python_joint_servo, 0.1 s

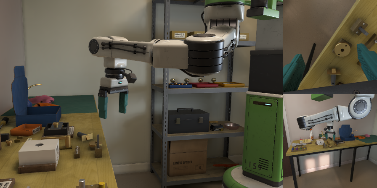R joints -34 77 89 110 -78 -92 -3, 710 -169 134, 2 -7 -100, 96 30 0, 94. Torso joints 389. Base. Camera 1176 593 318, -61 -78 -13, -79 61 1
arm.servo_j([-0.591, 1.345, 1.547, 1.925, -1.364, -1.601, -0.050])
arm.gripper.move(0.094)
torso.move(0.389)
base.move(0.000, 0.000, 0.000)

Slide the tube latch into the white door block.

arm.servo_j([-0.447, 1.346, 1.542, 1.810, -1.365, -1.571, 0.041])
